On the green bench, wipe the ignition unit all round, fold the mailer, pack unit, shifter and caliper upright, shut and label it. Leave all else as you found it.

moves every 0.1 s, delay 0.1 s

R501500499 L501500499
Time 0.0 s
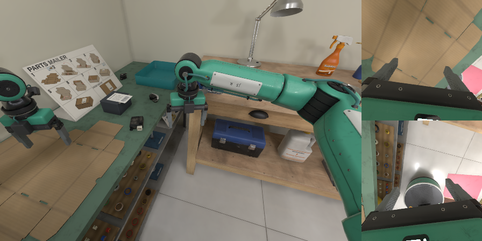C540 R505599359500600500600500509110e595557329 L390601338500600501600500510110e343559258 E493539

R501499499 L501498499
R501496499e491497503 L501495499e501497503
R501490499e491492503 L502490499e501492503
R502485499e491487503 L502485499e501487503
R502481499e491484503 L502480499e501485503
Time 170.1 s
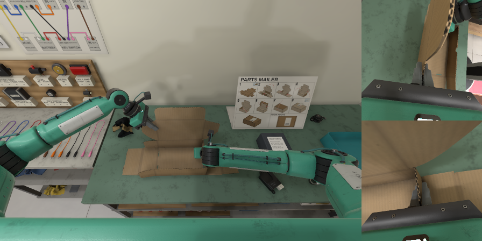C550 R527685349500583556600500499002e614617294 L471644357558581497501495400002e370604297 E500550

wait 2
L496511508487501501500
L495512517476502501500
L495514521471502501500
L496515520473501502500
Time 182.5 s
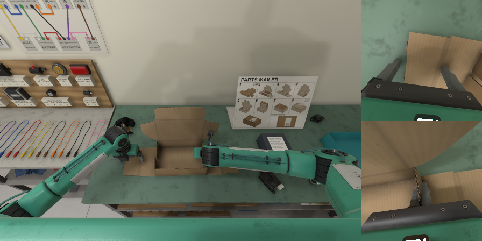C550 R527685349500583556600500500002e614617294 L437686337504600501600496500099e376635265 E500550

L507501500
L507501500
L507501500
L507501500
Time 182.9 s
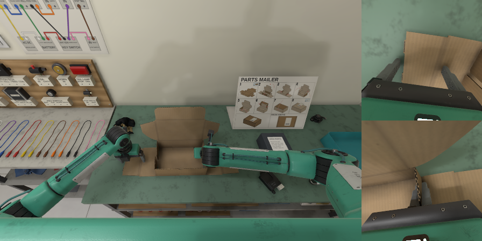C550 R528685349500583556600500500002e615617294 L439686337504600501600496500099e377636265 E500550

L507502500
L506502500
hold
hold
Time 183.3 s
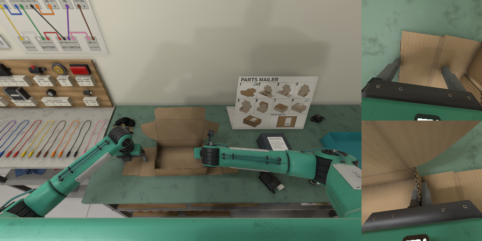C550 R528685349500583556600500500002e615617294 L440686337503600501600497500100e378636266 E500550

hold
L504500500
L505499500
L505496500
L505492500
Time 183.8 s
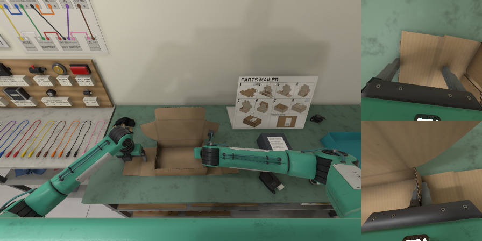C550 R528685349500583556600500500002e615617293 L440685337503600500600497500100e379636266 E500550

L506488500
L507485500
L509482500
L511480500500500499472
